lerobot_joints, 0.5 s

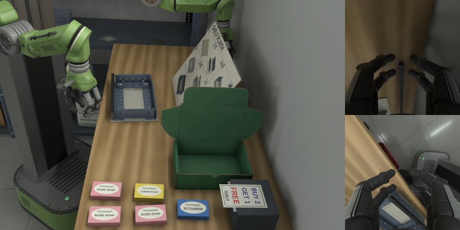R joints 1 -26 62 79 117 152 -69, 432 -200 95, 1 0 -100, -100 -9 -1, 27, tips 18 -21 146, 18 22 147, -18 22 147, -18 -22 147. L joints 36 34 20 38 152 102 -31, 569 530 32, 14 3 -99, 80 59 13, 29, tips 18 23 146, 18 -22 146, -18 -22 146, -18 22 146. Torso joints 832. Base. Camera 1151 -818 791, -42 68 -61, 82 56 6
{"right_j1.pos": 0.7, "right_j2.pos": -25.8, "right_j3.pos": 62.0, "right_j4.pos": 78.6, "right_j5.pos": 116.5, "right_j6.pos": 152.0, "right_j7.pos": -69.3, "right_grip.pos": 22, "right_thumb_x.pos": 18.3, "right_thumb_y.pos": -21.5, "right_thumb_z.pos": 146.4, "right_index_x.pos": 18.4, "right_index_y.pos": 21.6, "right_index_z.pos": 146.7, "right_middle_x.pos": -18.4, "right_middle_y.pos": 22.4, "right_middle_z.pos": 146.9, "right_ring_x.pos": -18.4, "right_ring_y.pos": -21.8, "right_ring_z.pos": 146.6, "left_j1.pos": 35.7, "left_j2.pos": 33.5, "left_j3.pos": 20.5, "left_j4.pos": 38.1, "left_j5.pos": 151.6, "left_j6.pos": 101.9, "left_j7.pos": -31.3, "left_grip.pos": 23, "left_thumb_x.pos": 18.5, "left_thumb_y.pos": 22.7, "left_thumb_z.pos": 146.2, "left_index_x.pos": 18.4, "left_index_y.pos": -22.5, "left_index_z.pos": 146.5, "left_middle_x.pos": -18.4, "left_middle_y.pos": -21.8, "left_middle_z.pos": 146.1, "left_ring_x.pos": -18.4, "left_ring_y.pos": 21.7, "left_ring_z.pos": 146.5, "t1.pos": 831.9, "forward.pos": 0.0, "left.pos": 0.0, "turn_left.pos": 0.0}

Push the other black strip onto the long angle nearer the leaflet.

{"right_j1.pos": 0.6, "right_j2.pos": -25.7, "right_j3.pos": 62.0, "right_j4.pos": 78.5, "right_j5.pos": 116.5, "right_j6.pos": 152.0, "right_j7.pos": -69.2, "right_grip.pos": 21, "right_thumb_x.pos": 18.3, "right_thumb_y.pos": -21.4, "right_thumb_z.pos": 146.5, "right_index_x.pos": 18.4, "right_index_y.pos": 21.4, "right_index_z.pos": 146.6, "right_middle_x.pos": -18.4, "right_middle_y.pos": 22.3, "right_middle_z.pos": 147.0, "right_ring_x.pos": -18.4, "right_ring_y.pos": -22.1, "right_ring_z.pos": 146.7, "left_j1.pos": 25.7, "left_j2.pos": 34.7, "left_j3.pos": 22.3, "left_j4.pos": 39.0, "left_j5.pos": 147.9, "left_j6.pos": 106.8, "left_j7.pos": -23.0, "left_grip.pos": 22, "left_thumb_x.pos": 18.5, "left_thumb_y.pos": 21.9, "left_thumb_z.pos": 146.2, "left_index_x.pos": 18.4, "left_index_y.pos": -22.0, "left_index_z.pos": 146.4, "left_middle_x.pos": -18.4, "left_middle_y.pos": -22.1, "left_middle_z.pos": 146.1, "left_ring_x.pos": -18.4, "left_ring_y.pos": 22.3, "left_ring_z.pos": 147.0, "t1.pos": 831.8, "forward.pos": -0.1, "left.pos": -0.1, "turn_left.pos": 0.0}
